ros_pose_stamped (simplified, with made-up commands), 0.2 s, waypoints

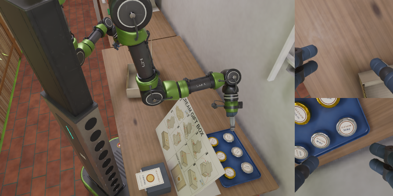R 360 -554 179, 12 -20 -97, 85 52 0, 67, tips 0 -42 145, 12 42 147, -12 41 147. L 485 301 164, 31 18 -93, 38 -92 -6, 69, tips 0 44 145, 12 -43 147, -12 -42 147. Base. Camera -351 -675 1052, 49 46 -74, 65 -76 -4
right_pose: {position: {x: 0.3601, y: -0.5539, z: 0.1789}, orientation: {x: 0.486, y: 0.866, z: -0.058, w: 0.099}}
right_gripper: {position: 0.0666}
right_thumb: {thumb_x: 0.0000, thumb_y: -0.0422, thumb_z: 0.1454}
right_index: {index_x: 0.0115, index_y: 0.0416, index_z: 0.1469}
right_middle: {middle_x: -0.0115, middle_y: 0.0415, middle_z: 0.1467}
left_pose: {position: {x: 0.4845, y: 0.3012, z: 0.1640}, orientation: {x: -0.966, y: -0.184, z: -0.172, w: 0.062}}
left_gripper: {position: 0.0694}
left_thumb: {thumb_x: 0.0000, thumb_y: 0.0440, thumb_z: 0.1455}
left_index: {index_x: 0.0115, index_y: -0.0425, index_z: 0.1466}
left_middle: {middle_x: -0.0115, middle_y: -0.0425, middle_z: 0.1467}
base: {forward: 0.0000, left: 0.0000, turn_left: 0.000}

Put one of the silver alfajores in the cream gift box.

right_pose: {position: {x: 0.3688, y: -0.5517, z: 0.1089}, orientation: {x: 0.494, y: 0.869, z: -0.012, w: 0.020}}
right_gripper: {position: 0.0670}
right_thumb: {thumb_x: 0.0000, thumb_y: -0.0413, thumb_z: 0.1457}
right_index: {index_x: 0.0115, index_y: 0.0415, index_z: 0.1469}
right_middle: {middle_x: -0.0115, middle_y: 0.0414, middle_z: 0.1467}
left_pose: {position: {x: 0.4851, y: 0.3018, z: 0.1645}, orientation: {x: -0.967, y: -0.179, z: -0.168, w: 0.063}}
left_thumb: {thumb_x: 0.0000, thumb_y: 0.0443, thumb_z: 0.1455}
left_index: {index_x: 0.0115, index_y: -0.0435, index_z: 0.1466}
left_middle: {middle_x: -0.0115, middle_y: -0.0437, middle_z: 0.1467}
base: {forward: 0.0001, left: -0.0005, turn_left: 0.001}
